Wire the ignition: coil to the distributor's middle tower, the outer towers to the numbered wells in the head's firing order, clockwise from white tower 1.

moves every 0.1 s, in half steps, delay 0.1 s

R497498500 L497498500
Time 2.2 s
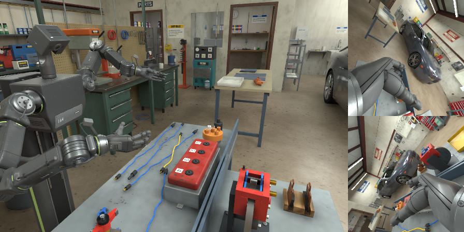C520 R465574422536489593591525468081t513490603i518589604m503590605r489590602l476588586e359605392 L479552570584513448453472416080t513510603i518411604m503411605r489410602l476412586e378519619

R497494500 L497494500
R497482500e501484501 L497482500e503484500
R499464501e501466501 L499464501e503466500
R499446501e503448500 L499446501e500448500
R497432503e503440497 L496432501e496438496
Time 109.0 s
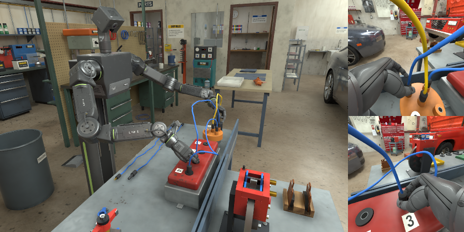C520 R521626459559575530545500411019t515522605i514555605m504554604r491536547l482535543e409593464 L567620552483578439404502529020t513483605i513439605m506463561r492466554l481467547e492581631

R460486485486496499500t499492500i502509500m501509501l500499502 L494486541502498496500m500500501e496488537
R454480488477492499500t499494500i504506500r500498505l500499503 L479478551505496487500t500499500
R456478494468490497500m501503500r500500503 L454474556509492478500
R460480501458488498500t499500500i503500500r500501503l501498503 L427472559514488468500
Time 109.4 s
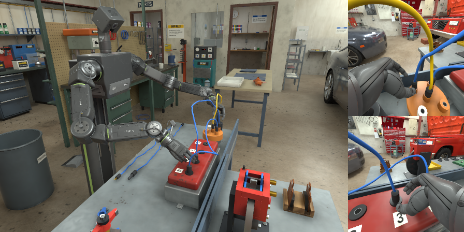C520 R515624457558577525547492412036t513515604i517564605m505563605r491535551l481534545e404592461 L566618558487579441404505528021t513484605i512438606m506464562r492466555l482468550e491579637

R463480507451486496500i502500500r500500502l501499503 L404466558516484461500
R463480510446486498500l501499502 L400464554515484460500
R463480510445484496500i501500500r500500501l500500501 L409466545512486462500
R461478508445484496500r500500501l500500501 L432472532508490471500
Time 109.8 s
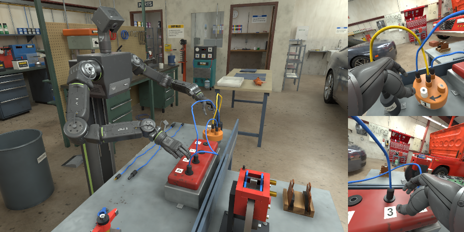C520 R509621457558581507553468422036t513515604i519564605m505564605r491535554l482533548e397592459 L552613568509585448405522521020t513483605i512438606m506463562r492466555l482468550e482579654

R461480508445484496500e462492491 L460484518
R453482508445484496500l500500501e454488488
R440484506443484497500r500499501
R425488504443484497500 L497500503
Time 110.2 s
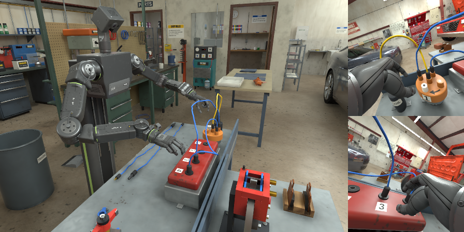C520 R503618457560579487559445440036t513515604i520564605m505564605r491535554l482533549e390591458 L546610571519585451407531519020t513483605i512438606m506463562r492466555l482468550e475580660

R412488502443484497500
R412488502448484496500
R421490499455486495500
R442494499468490497500
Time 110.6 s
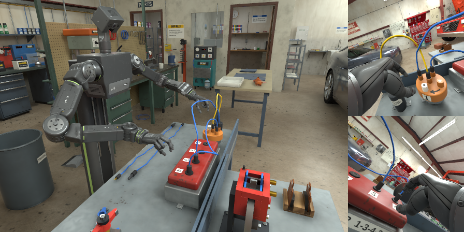C520 R489616457563571469562430466036t513515604i520564605m505564605r491534555l482532550e378587455 L546610571519585451407531519020t513483605i512438606m506463562r492466555l482468550e475579661

R467498500480494499500
hold
hold
R497498500
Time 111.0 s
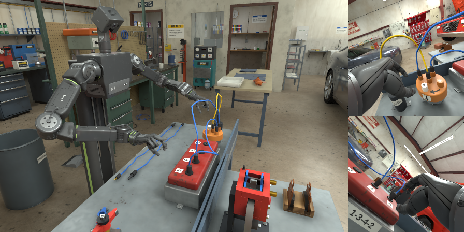C520 R484615457565567463563426476036t513515604i520564605m505564605r491534555l482532550e372583454 L546610571519585451407531519020t513483605i512438606m506463562r492466555l482468550e475579661

R497498500
hold
Lt500503501i501496501m499500504
Lt500511501i501487501m499497518
Lt500520500i503480500m498479535
Lt500522498i505481498m498459536
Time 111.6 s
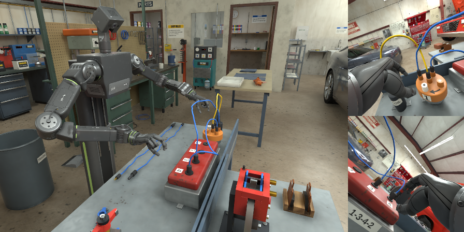C520 R484615456565567463563426476036t513515604i520564605m505564605r491534555l482532550e372583454 L546610571519585451407531519027t513488606i513432607m505464569r492466555l482468550e475579661

Lt500516497i506487497m501458523
Lm502469506
Lm502483500
hold
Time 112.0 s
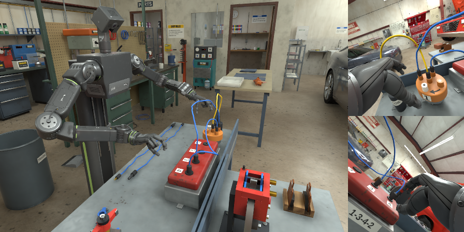C520 R484615456565567463563426476036t513515604i520564605m505564605r491534555l482532550e372583454 L546610571519585451407531519080t513509604i519412604m505419606r492466555l482468550e475579661

hold
Rt500499500i500502500m500499500
Rt500493501i499508501m500490495
Rt500484501i496517501m499477480
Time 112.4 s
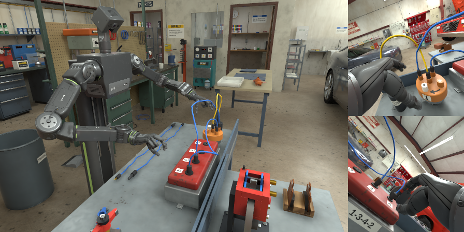C520 R484615456565567463563426476037t513514604i520565605m505563605r491534555l482532550e372583454 L546610571519585451407531519080t513510603i520411604m505411605r492466555l482468550e475579661

Rt500479500i495521499m500477468
Rt500482498i494516497m500486467
Rm501495482
Rm501498493
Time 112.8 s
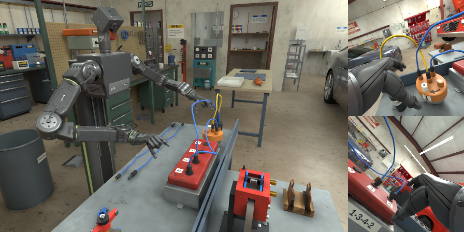C520 R484615456565567463563426476058t513492604i514588604m505537568r491534555l482532550e372583454 L546610571519585451407531519080t513510603i520411604m505411605r492466555l482468550e475579661

Rm500500496
hold
hold
hold
R483496508500500497500t500504501i500496501e493492495 L488498511502498493500t500490501i500509501m500505500
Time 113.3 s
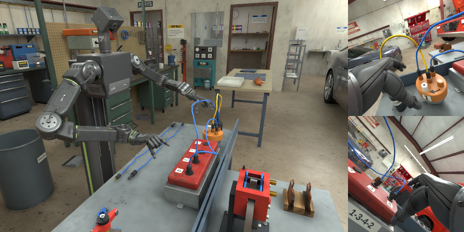C520 R484615456565567463563426476061t513490603i513589604m505537563r491534555l482532550e372583454 L546610571519585451407531519080t513510603i520411604m505411605r492466555l482468550e475579661

R465492515502502496500t500509501i500490501e480484493 L475498523505494485500t500485501i500515501m500510500
R438486527502504493500t500513501i500489501e464472493 L453498540510492472500t500484501i500516501m500512500
R416482536502506493500t500513500i500487500 L434498555513490464500t500486500i500514500m500512500
R393478546503508492500t500511500i500487500 L418498570516488453500t500493500i500506500m500512500
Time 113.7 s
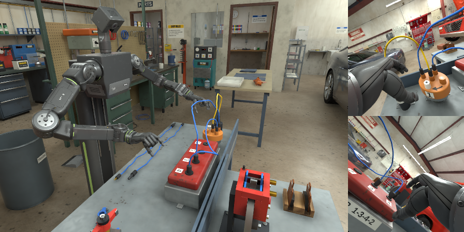C520 R478614459566565463561425475044t513501605i513578605m505537563r491534555l482533550e369581453 L542610575528585454410539517057t513495604i520428605m505422605r492466555l482468550e471580663

R377482553502508493500t500512500i500487500 L407496582518486446500t500494500i500505500m500512500
R377498555497512506500t500506500i500495500 L400498586521484440500t500495500i500504500m500505500e362516550
R386516553492514521500t501519497i502484497m500500498r500500498l501501499 L395500590524484440500m500505500e351512541
R409538545487516536500t500501500i500497500m501500500r500499500l501500500e461512528 L395516590533482451500t500496500m500502500e358500535
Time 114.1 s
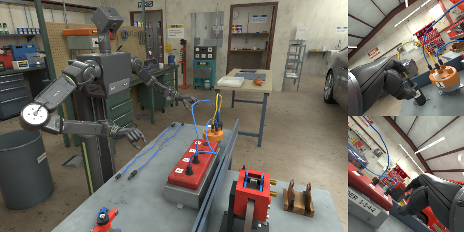C520 R459612467565565460559424472025t513513605i513565605m505537563r491534555l482533550e360573453 L528610588555576466424562516039t513486604i520435605m505434605r492466555l482468550e453582672

R432552538484518547500t500500499i500499500r500500501e460542548 L397532589543482464500t500499500e377486528
R448562532482518552500t500496501i499505501m500500501l500500501e459566568 L409552578552482485500t500497500i500502500m500502500
R455564528482518554500e461576579 L422566566556482505500t500501500i501500500m500501500
R456566526483516556500e463576590 L434576555559480520500
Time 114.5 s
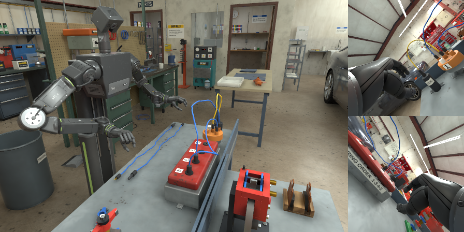C520 R447620473543574448573438472020t513516604i513562605m505537563r492534556l482533550e353577458 L513615603570570489434571526034t513484604i520437605m505436605r492466555l482468550e433581677

R459568526483516556500e469578599 L438580551560478527500i500499500
R459568526483516556500e475576609 L440582550560480530500
R459568526482516554500e482574617 L440582547560480530500
R459568524482516554500e490568623 L443582547560480530500e469538472
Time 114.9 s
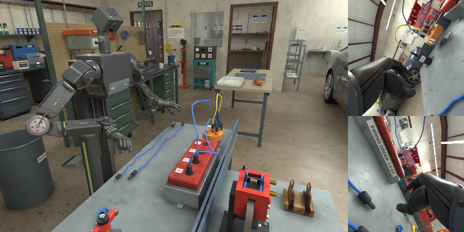C520 R440631477514577438586460469020t513517605i513562605m505537563r492534556l482533550e348590474 L503628612560577521422550537036t513485604i520436605m505437605r492466555l482468550e429580678

R462566521482516554500e497562624 L447580543558480528500e448552458
R472560514484514550500e508552612 L462572535553482525500e441558448
R483552505487512542500e517544596 L473562524544486522500e446558444
R492540500490510534500e519532572 L487548515535488517500e460550447
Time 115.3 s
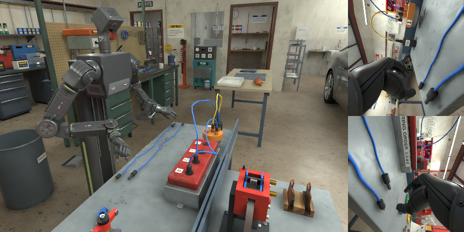C520 R433642479486570430592483464020t513517605i513562605m505537563r492534556l482533550e347600493 L494640620545574551412526541036t513485604i520436605m505437605r492466555l482468550e423588672

R497530497492508524500e517524555 L495536507525492512500e474540456
R500518497495504515500e512516540 L500522503517494509500e479528465
R500512497497502508500e507510531 L501514501e483520475
R499506499498502504500 Le487512485
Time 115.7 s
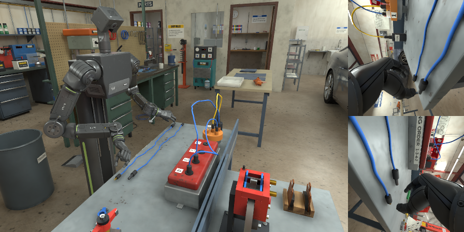C520 R432646479474564428592494461020t513517605i513562605m505537563r492534556l482533550e349605504 L493646622537568563409514539036t513485604i520436605m505437605r492466555l482468550e417595665

hold
hold
hold
hold
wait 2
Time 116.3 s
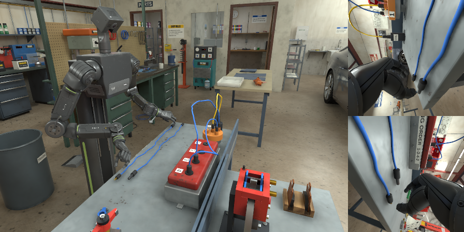C520 R432647479473564428592494460020t513517605i513562605m505537563r492534556l482533550e350606506 L493647622537568563409513539036t513485604i520436605m505437605r492466555l482468550e415596663

R501500499 L501500499
hold
hold
R501500499
L500500500
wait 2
R497508494e497498506 L501508504501500501500
R496518490e497498511 L502518509e489506488
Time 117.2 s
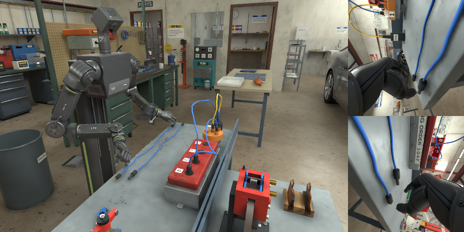C520 R432647479473564428592494460020t513517605i513562605m505537563r492534556l482533550e350606506 L493647622537568563409513539036t513485604i520436605m505437605r492466555l482468550e415596663

R492534483e495498521 L508532515503498500500e480510481
R492544480501498501500e496500528 L509544519e484512479
R492544480e496500528 L509544519
R494538484e498500524 L505536514
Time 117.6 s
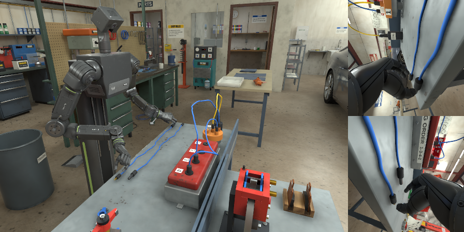C520 R432651476473564428592495460020t513517605i513562605m505537563r492534556l482533550e350606509 L494651624536568564408512538036t513485604i520436605m505437605r492466555l482468550e413598660

R495526491 L502526509
R497516494 L501516504
R499508499501500499500
R499504499
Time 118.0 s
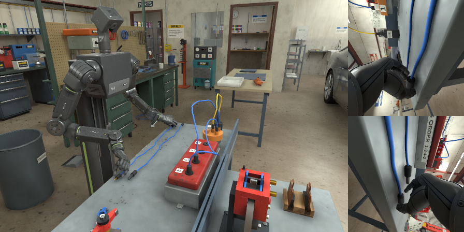C520 R431656474473564428592495461020t513517605i513562605m505537563r492534556l482533550e350606512 L495656626536567565408512538036t513485604i520436605m505437605r492466555l482468550e414598659

R499502499 L500500500
hold
hold
R500502500t500504500i500498500 L500502500t500497500i500502500m500503500
Rt500506500i500496500 Lt500495500i500504500m500505500
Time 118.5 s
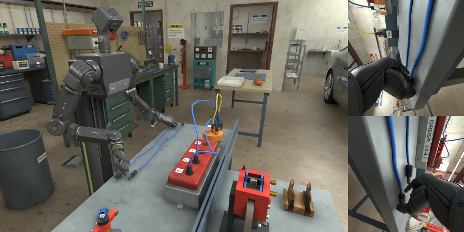C520 R431657474473564428592495461020t513517605i513562605m505537563r492534556l482533550e349606512 L495657626536567565408512538036t513485604i520436605m505437605r492466555l482468550e414598659

R500502500t500506500 L500502500i500504500m500505500
R500502500t500505500i500496500 L500502500t500496500i500504500m500505500
Rt500504500i500496500 L500502500t500496500i500504500m500505500
R501502499t500504500i500496500 Lt500496500i500504500m500505500
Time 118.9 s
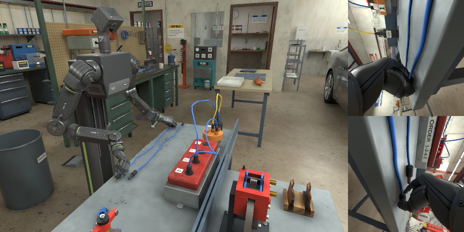C520 R431657474473564428592495461011t513524605i513558605m505537563r492534556l482533550e350606512 L495657626536567565408512538025t513480604i520441605m505443605r492466555l482468550e414598659

Rt500505500i500496500 Lt500496500i500504500m500505500
Rt500505500i500496500 Lt500496500i500504500m500505500
Rt499500500i500496500 Lt500501500i500504500m500500499
Rt500504498i500497499 Li500505500m500499499
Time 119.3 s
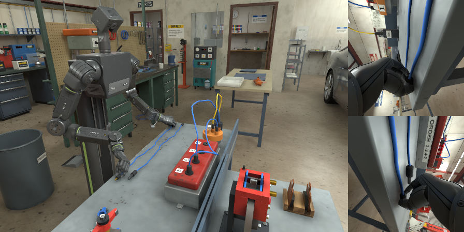C520 R431658474473564428592495461006t513527605i513554605m505537563r492534556l482533550e350606512 L495657626536567565408512538018t513477605i520445605m505447606r492466555l482468550e414598659

Rt501512496i501491497m500500498r500500498l500500498 Li500505500
Rt502519493i502485494m500500497 Li500505500
Rt502519493i503482493r500500497l501500498 Li500506500
Rm500500497l501501498
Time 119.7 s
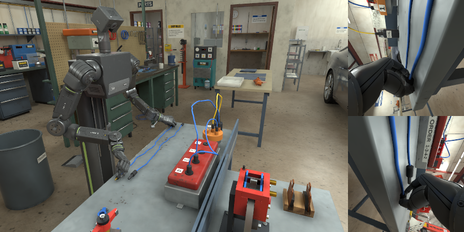C520 R431658474473564428592495461003t513529604i513553605m505537560r492534554l482533549e350606512 L496657626536567565408512538019t513479605i520448606m505446605r492466555l482468550e414598659

Rr500500498 Lt500491498i500505498m500503499r500500499
Rm500500497r500500498l500500498 Lt501483496i499508497m500506498r500500497l500500498
Rr500500498l500500498 Lt502479493i498511495m500508497l501500498
Lt503482494
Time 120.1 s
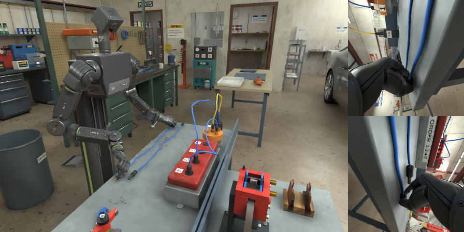C520 R431658474473564428592495461003t513529604i513553605m505537557r492534551l482534546e350606512 L496657626536567565408512538014t512475604i520449606m505448604r492466554l482468549e414598659

Rm500500498r500500498l500500498 Lt503482494i498513495m499508497r500500498l501499498
Lt502484495r500500498
Lr500500498l500500498
Rm500500498r500501498l500501499
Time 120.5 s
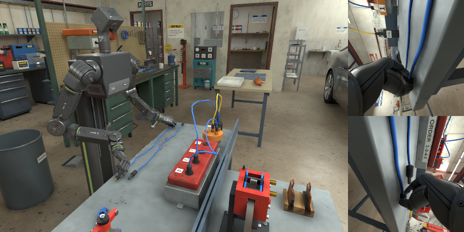C520 R431658474473564428592495461003t513529604i513553605m505537555r492534549l482534544e350606512 L495657626536567565408512538011t513474604i520451605m505450604r492466551l483467546e414598659

R499498501 Lr500500498l500500498
R500490503 L499496499
R501478507500500497500 L497486497499500501500
R505456512502498493500 L496472493497502500500t502486495i499509496m500504498r499499498l500499499
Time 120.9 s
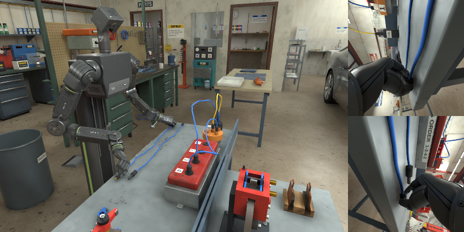C520 R431657474473564428592495461003t513529604i513553605m505537553r492535548l482535543e350606512 L495657626536567565408512538010t512474604i520451605m505450604r492466549l482467544e414598659

R511438517505494487500 L496456490494504497500t502489497i499508497m500503499
R524422527511490479500 L499442490489504494500l500499499
R540412534516484470500 L506428492482506492500r500499499l500499499
R556412544520480460500 L521424500474506489500
